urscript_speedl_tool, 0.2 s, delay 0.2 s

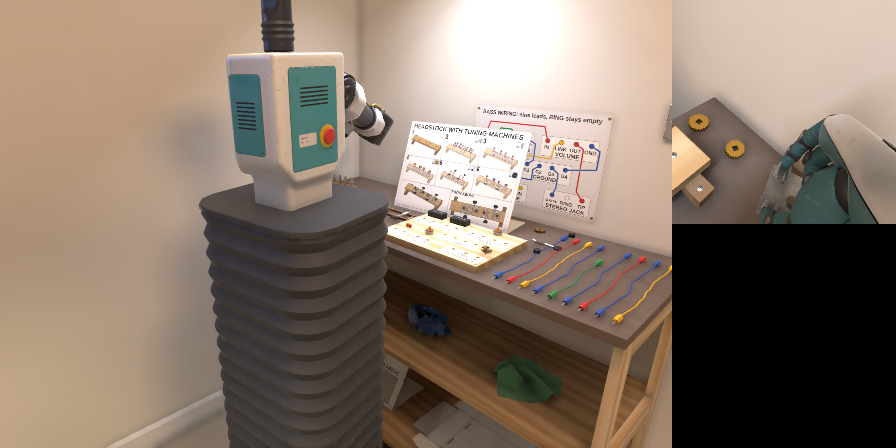R -70 407 1733, -13 97 -20, -84 0 54, 27, tips 15 18 124, 15 74 126, 6 45 63, -10 43 56, -22 41 51. Base. Camera 510, -1 35 94, 100 2 0

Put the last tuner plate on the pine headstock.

speedl(in_tool([0.091, -0.036, 0.019, 0.17, -0.02, -0.70]), a=5)
rq_move(225)
set_thumb([0.000, 0.000, 0.000])
set_index([0.000, 0.000, 0.000])
set_middle([0.000, 0.000, 0.000])
set_ring([0.000, 0.000, 0.000])
set_little([0.000, 0.000, 0.000])
set_base([0.000, 0.000, 0.00])
